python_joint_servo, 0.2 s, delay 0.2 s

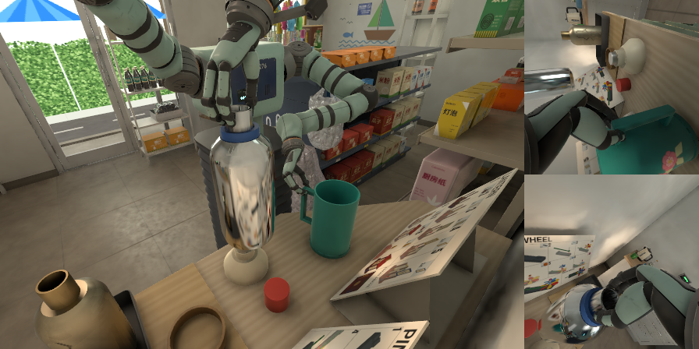R joints 130 70 -114 99 -132 127 -108, 461 -325 454, 0 -1 -100, 25 -97 1, 33, tips 13 15 105, 20 60 105, 4 61 105. L joints 68 23 -88 118 34 -89 54, 378 -74 159, 69 15 -71, -22 98 0, 12, tips 12 -25 104, 17 -49 105, 3 -50 105. Torso joints 392. Base. Camera 746 -506 559, -68 52 -53, 63 78 -4
right.servo_j([2.273, 1.219, -1.984, 1.729, -2.296, 2.212, -1.887])
right.gripper.move(0.033)
right.move_thumb(0.013, 0.015, 0.105)
right.move_index(0.020, 0.060, 0.105)
right.move_middle(0.004, 0.061, 0.105)
left.servo_j([1.192, 0.402, -1.535, 2.057, 0.590, -1.550, 0.947])
left.gripper.move(0.012)
left.move_thumb(0.012, -0.025, 0.104)
left.move_index(0.017, -0.049, 0.105)
left.move_middle(0.003, -0.050, 0.105)
torso.move(0.392)
base.move(0.000, 0.000, 0.000)

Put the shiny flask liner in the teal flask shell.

right.servo_j([2.261, 1.014, -1.869, 1.720, -2.211, 2.208, -1.807])
right.gripper.move(0.018)
right.move_thumb(0.016, 0.046, 0.095)
right.move_index(0.017, 0.041, 0.099)
right.move_middle(0.004, 0.049, 0.101)
left.servo_j([1.192, 0.402, -1.536, 2.057, 0.590, -1.549, 0.946])
left.gripper.move(0.000)
left.move_thumb(0.018, -0.063, 0.084)
left.move_index(0.016, -0.019, 0.087)
left.move_middle(0.004, -0.038, 0.099)
